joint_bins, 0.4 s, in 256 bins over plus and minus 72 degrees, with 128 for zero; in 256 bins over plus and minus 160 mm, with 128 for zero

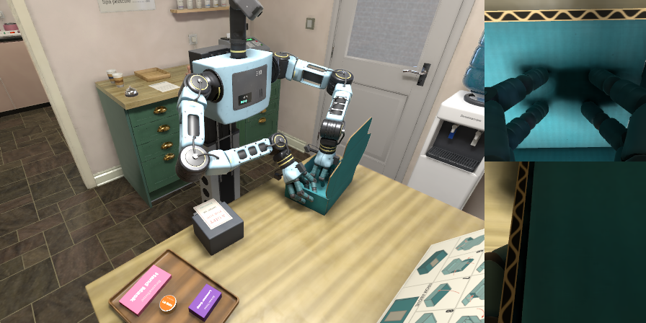R joints 50 41 -82 122 11 -79 -9, 479 -93 41, 70 5 -71, -6 100 1, 18, tips 19 -15 129, 19 18 128, -19 12 128, -19 -15 130. L joints 80 25 -100 95 80 -77 -16, 444 61 16, 0 0 -100, -5 100 0, 35, tips 18 28 130, 19 -22 130, -19 -24 130, -19 24 130. Torso joints 732. Base. Camera 812 -763 663, -58 60 -55, 72 70 -1

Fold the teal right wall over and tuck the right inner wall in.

129 129 129 130 130 127 127 4 128 128 128 128 128 128 128 128 128 128 128 128 128 128 128 128 128 128 128 91 128 128 128 128 125 128 128 126 128 128 129 128 128 128 128 128
